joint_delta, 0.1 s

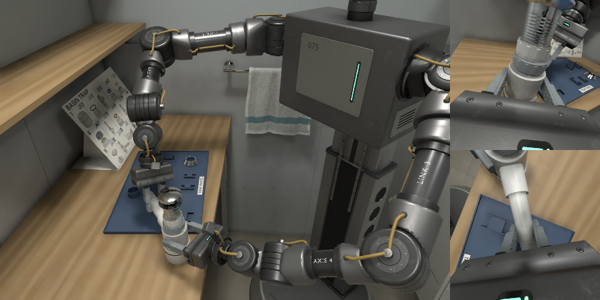R joints 88 35 -116 93 -42 -1 -122, 578 -200 81, 18 32 -93, 98 -4 17, 31. L joints 50 21 -94 77 13 10 -124, 582 -65 85, 40 -91 -13, -91 -40 0, 65. Torso joints 810. Base. Camera 815 502 729, -48 -69 -54, -81 58 -2

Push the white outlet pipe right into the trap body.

R499494503499499498505469 L500500500500499500500490 B500500500
